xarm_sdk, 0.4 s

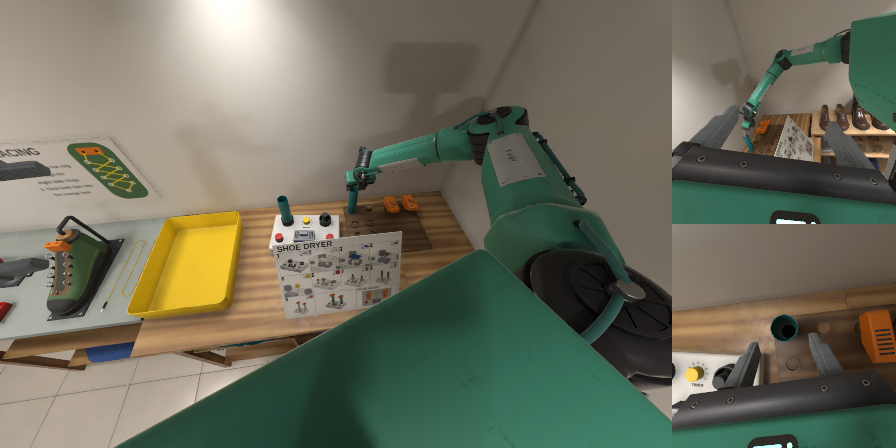R 718 -435 199, 43 -12 -90, -28 -96 -1, 61. L 430 203 662, -10 -99 -11, -92 13 -37, 110. Base. Head -27 52. Camera 122 -35 859, 55 -28 -79, -46 -89 0
right.set_servo_cartesian([718.0, -434.9, 199.1, -179.4, -26.2, -16.5])
right.set_gripper_position(475)
left.set_servo_cartesian([430.0, 202.6, 662.3, -106.2, -67.4, -170.7])
left.set_gripper_position(850)
base.move(0.0, 0.0, 0.0)
head.move(-27.1, 52.0)

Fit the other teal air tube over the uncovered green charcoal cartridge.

right.set_servo_cartesian([719.4, -438.6, 192.3, -179.6, -26.3, -16.4])
left.set_servo_cartesian([430.3, 203.4, 662.1, -106.0, -67.4, -170.9])
base.move(0.1, 0.1, 0.0)
